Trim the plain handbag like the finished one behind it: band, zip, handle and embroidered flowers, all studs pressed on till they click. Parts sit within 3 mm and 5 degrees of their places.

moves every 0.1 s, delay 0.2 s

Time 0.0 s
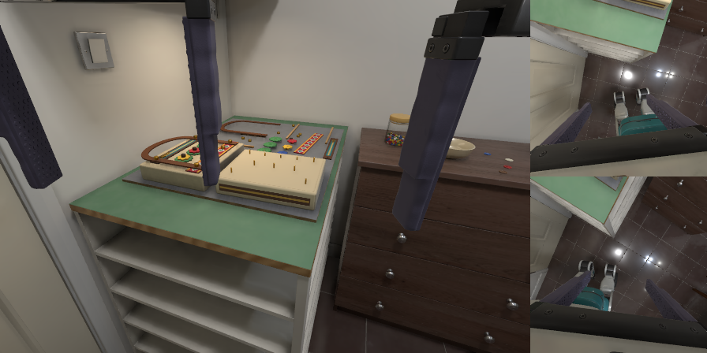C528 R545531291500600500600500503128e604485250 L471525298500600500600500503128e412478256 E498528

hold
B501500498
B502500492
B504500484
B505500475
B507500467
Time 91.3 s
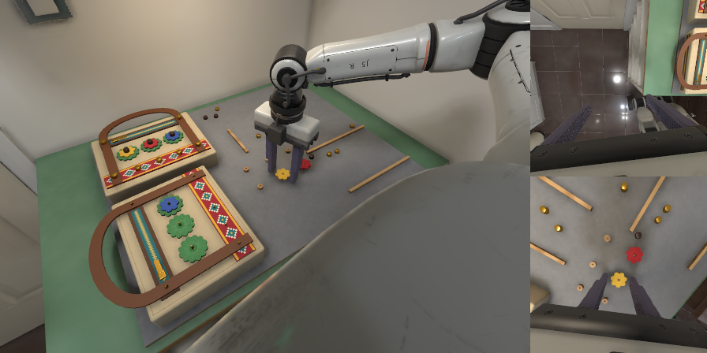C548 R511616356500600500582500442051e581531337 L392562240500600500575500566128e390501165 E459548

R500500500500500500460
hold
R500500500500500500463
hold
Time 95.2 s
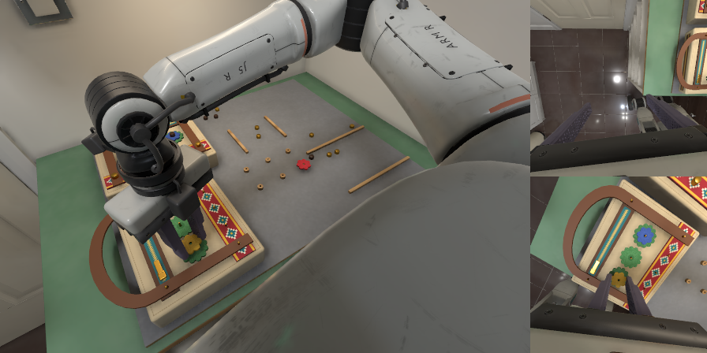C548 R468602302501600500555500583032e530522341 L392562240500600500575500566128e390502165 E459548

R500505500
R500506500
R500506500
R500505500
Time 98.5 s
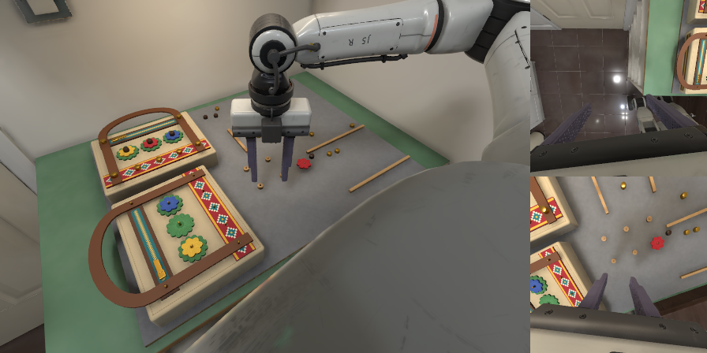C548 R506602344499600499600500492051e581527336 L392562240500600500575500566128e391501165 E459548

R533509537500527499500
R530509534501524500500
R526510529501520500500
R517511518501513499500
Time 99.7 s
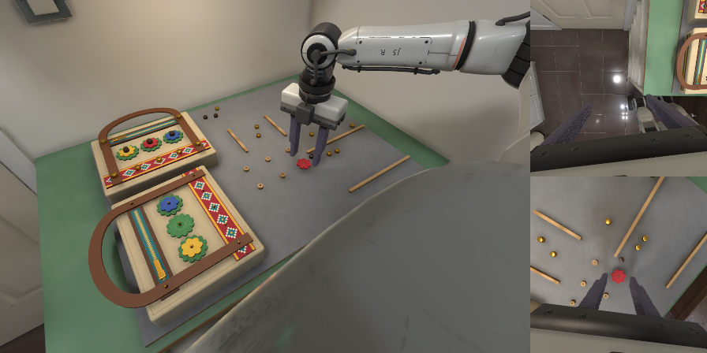C548 R525611365500600500582500442051e591532331 L392562240500600500575500566128e391501165 E459548

R500511501
R499511500
R499508500
R500504500
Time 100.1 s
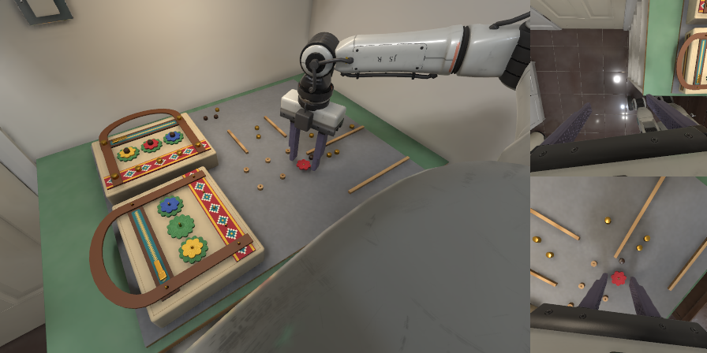C548 R525616365500600500582500442051e590533332 L392563240500600500575500566128e390502165 E459548

R500502500
hold
hold
R500500500500500500460
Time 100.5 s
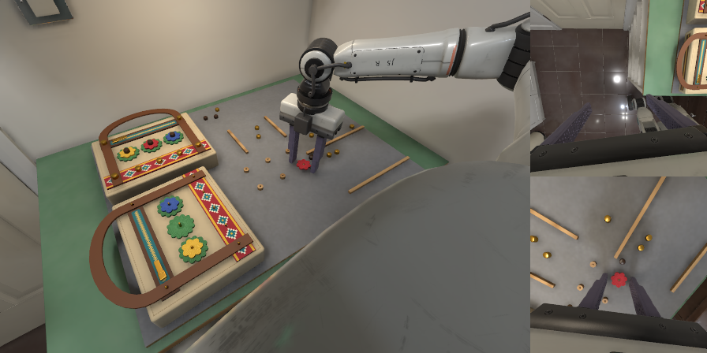C548 R525617365500600500582500442051e590533332 L392563240500600500575500566128e390502165 E459548

R500500500500500500460
R500500500500500500460
hold
R500500500500500500467
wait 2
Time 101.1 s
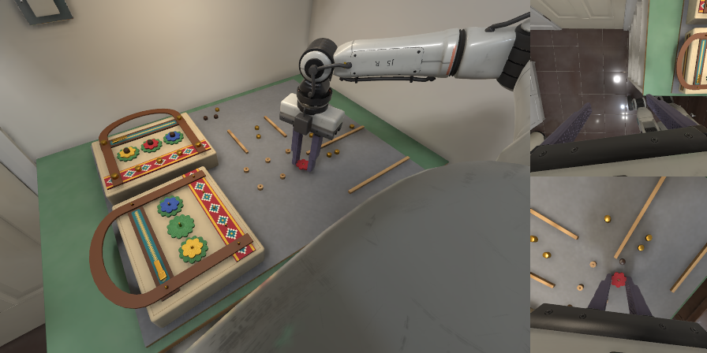C548 R525617365500600500582500442032e590533332 L392563240500600500575500566128e390502165 E459548

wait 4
R500492500
R497485497500497500500
R484481487500489500500
R471482477500480500500
R464484471500475500500
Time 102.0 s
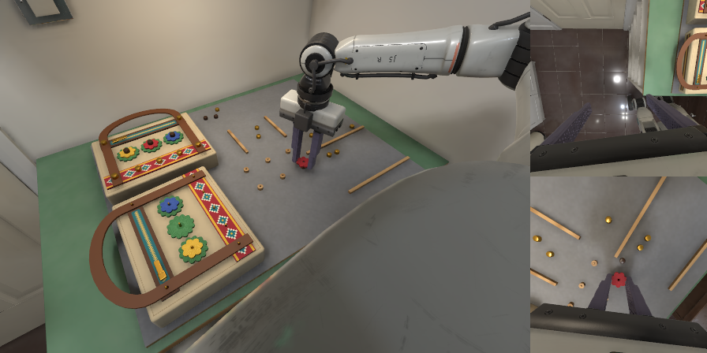C548 R524613364500600500584500445032e589532332 L392563240500600500575500566128e390502165 E459548

R461486469500473500500e476489512
R461487469499472500500
R461487469499472500500
R462488469499472500500
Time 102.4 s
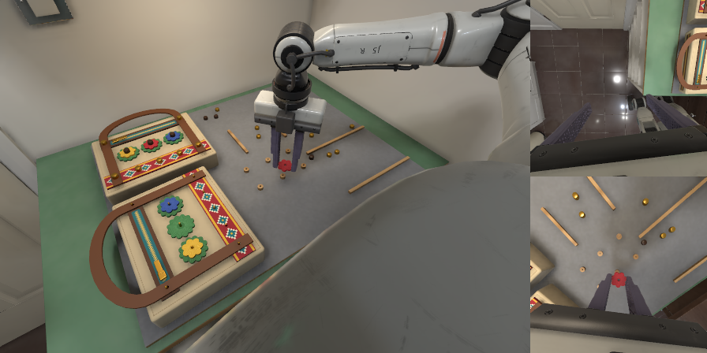C548 R508606352500600501598500481032e579528337 L392562240500600500575500566128e390501165 E459548

R462488469500473500500
R461489469500473501500
R460491468499472501500e460490506
R460494468499472500500e457491504
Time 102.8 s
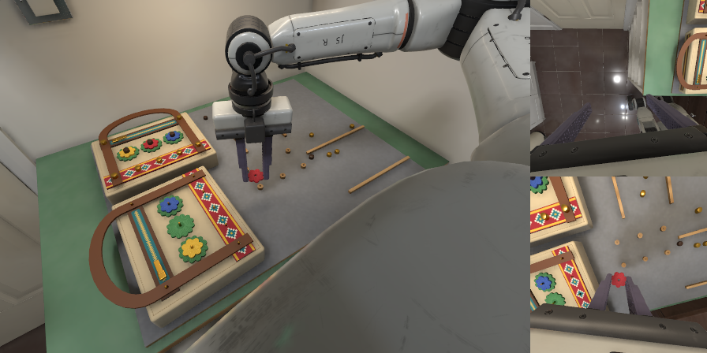C548 R491600338501600501597499523032e563524342 L392562240500600500575500566128e390501165 E459548

R460497469500472500500e454493501
R460500468500472501500
R461500469500473501500
R467503474500477500500
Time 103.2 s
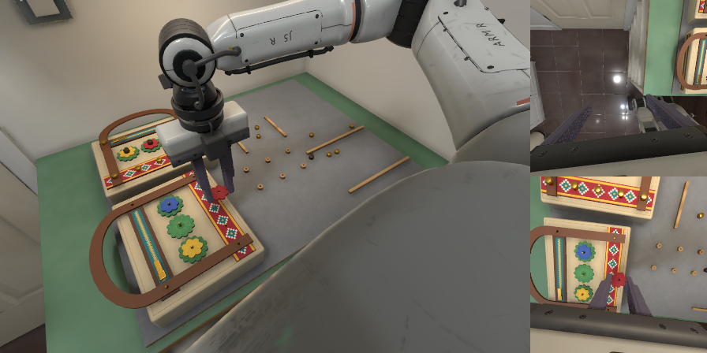C548 R473598324501600500579499562032e542521343 L392562240500600500575500566128e390501165 E459548

R475506481500483500500
R486507490500490501500
R496506497
R500504500
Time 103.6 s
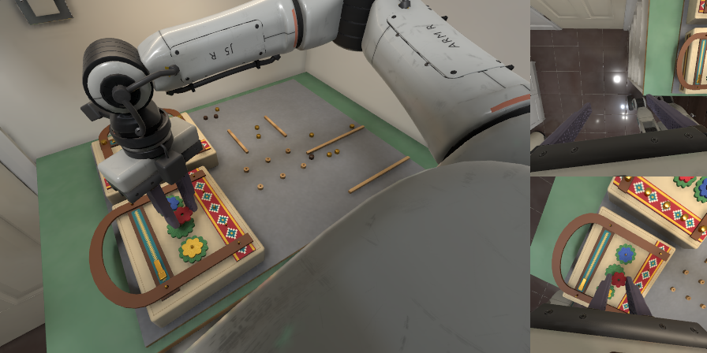C548 R460600314501600501556499583032e529523341 L392562240500600500575500566128e391501165 E459548

R501502500
R500501500
hold
hold
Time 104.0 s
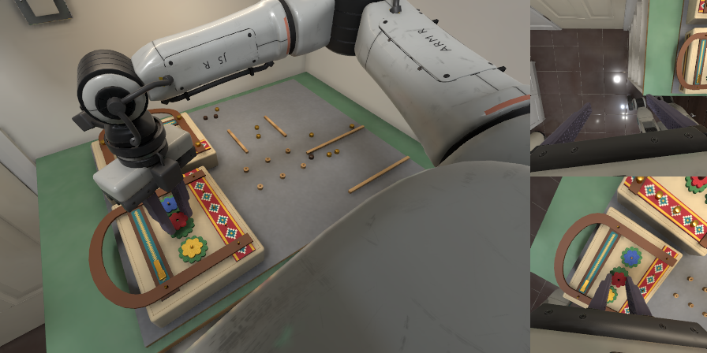C548 R460601314500600501555499584032e529523341 L392562240500600500575500566128e390501165 E459548

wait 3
R500500501499500501500
R501501501
R501503500
R500504500
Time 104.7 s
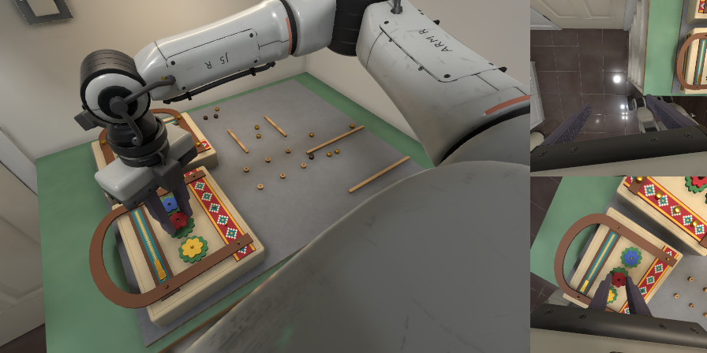C548 R460601314499600500555501584032e530524341 L392562240500600500575500566128e390501165 E459548

R500505500
R500505500
R500506500
R500505500
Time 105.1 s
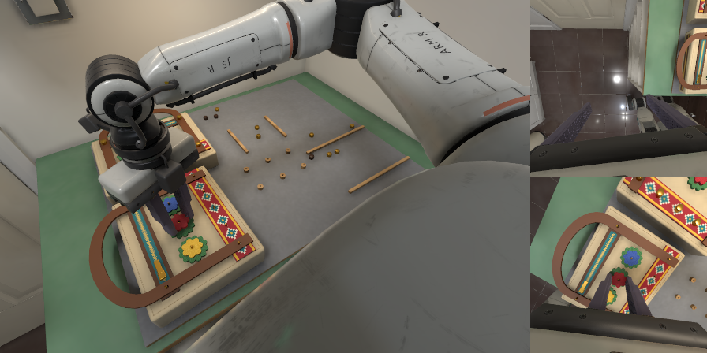C548 R460603314499600500555501584032e530525341 L392562240500600500575500566128e390502165 E459548

R500505500
hold
R500502500
hold
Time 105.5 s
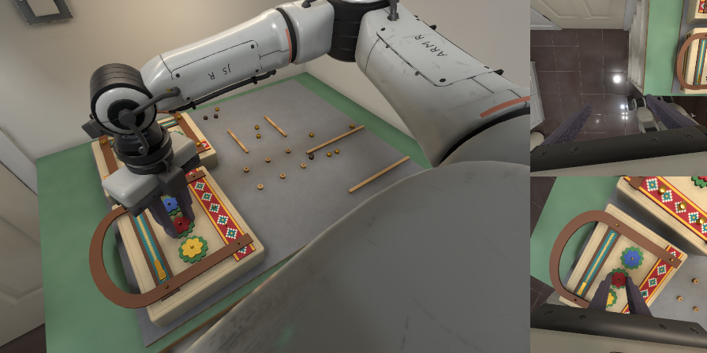C548 R460605314499600500555500584032e529526341 L392562240500600500575500566128e390502165 E459548

hold
R500500500
hold
hold
hold
R500500500500500500513
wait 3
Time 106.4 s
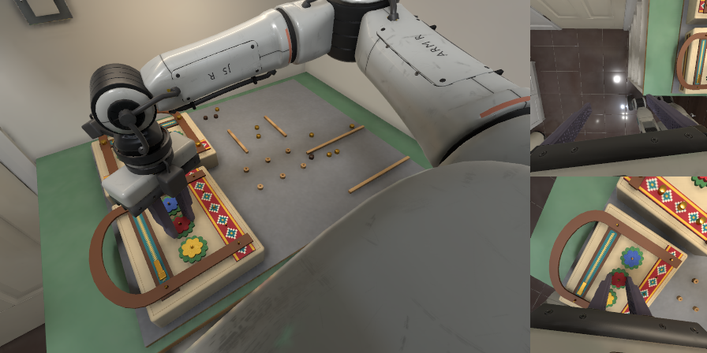C548 R460605314499600500555501584032e529526341 L392562240500600500575500566128e390501165 E459548

hold
hold
R500497500
R500490500
R503485507500502500481
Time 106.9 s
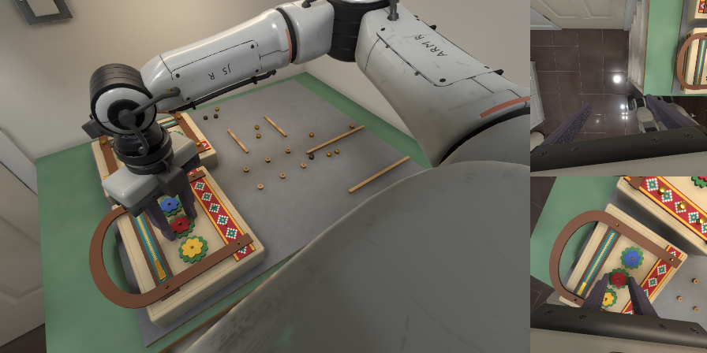C548 R460605314499600500555501584045e529525341 L392562240500600500575500566128e390501165 E459548

R510485524500506500500
R517488540500509500500
R520494547500511500500
R521499548500512500500
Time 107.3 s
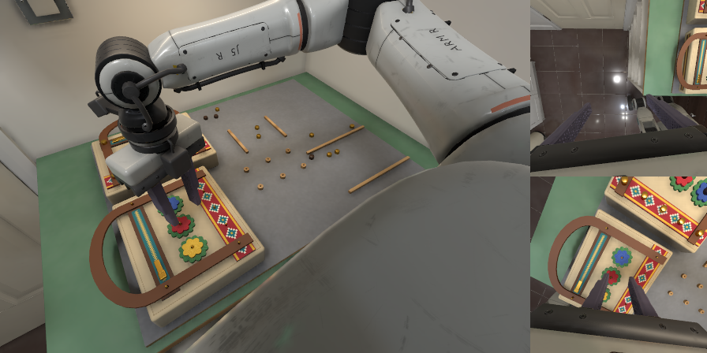C548 R464599324499600500561501579031e537523342 L392562240500600500575500566128e390502165 E459548

R521501549500512499500
R521502549501512499500e522501501
R521504548501512500500e520500500
R521506548501512500500
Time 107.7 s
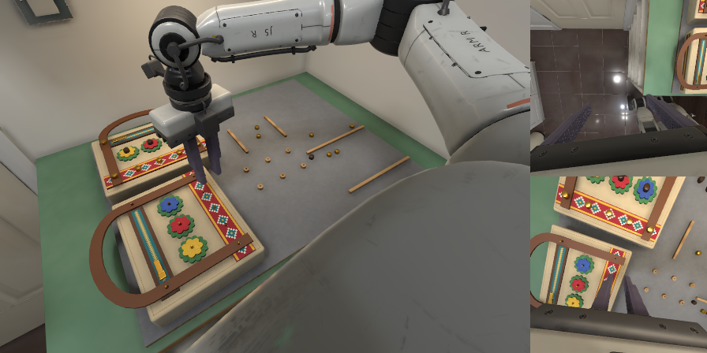C548 R473599345499600500575501567026e548525343 L392562240500600500575500566128e390502165 E459548

R521509548500512499500
R520511548500511499500
R520511548501511500500
R520511547501512500500
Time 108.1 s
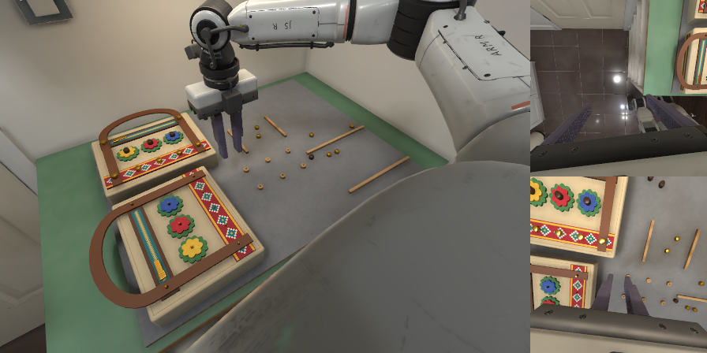C548 R483602366500600499585501552026e554527343 L392562240500600500575500566128e390502165 E459548

R520511548501512500500
R519512546501511500500
R517511541501510500500
R513511532501507500500
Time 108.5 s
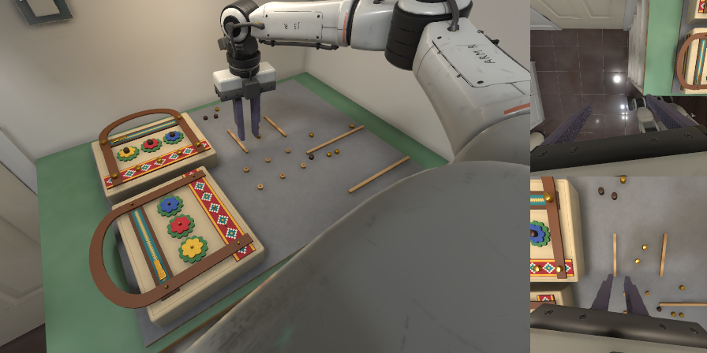C548 R492607386500600499593501536026e553531344 L392562240500600500575500566128e390502165 E459548

R507512518501504500500
R502511507
R500506502
hold
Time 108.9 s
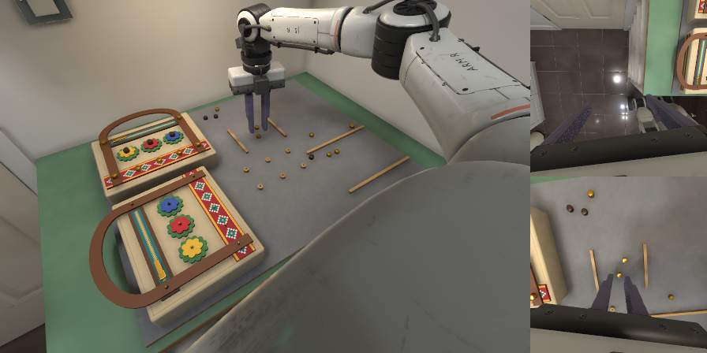C548 R496612395500600500596501530026e549534344 L392562240500600500575500566128e390501165 E459548

R499501500
hold
R500500500
hold
